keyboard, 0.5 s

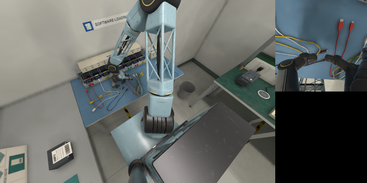R -163 771 562, 5 100 6, 77 -7 63, 21, tips 0 -23 158, 30 124 157, 0 21 160, -30 125 157. Base. Camera 1631, 0 85 53, 100 0 0

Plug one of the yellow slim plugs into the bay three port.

> a21 r8 s11 i1 q20 l1 x11 thumb 0 7 -2 index 0 -2 3 middle 0 -10 -4 ring 0 -5 4
